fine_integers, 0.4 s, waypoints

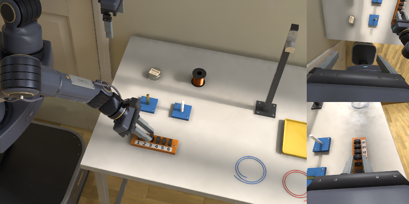R 587 -80 40, 70 1 -71, 1 -100 0, 24. L 420 150 282, 0 0 -100, 0 -100 0, 110. Camera 781 -871 1268, -14 59 -79, 97 24 1
58698,-7984,3978,-28997,-112,-11909,2355,41983,14989,28158,-31415,13,35,11000

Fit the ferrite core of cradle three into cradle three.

58860,-7951,3602,-28984,-98,-11897,0,41970,14983,28165,-31414,13,16,11000
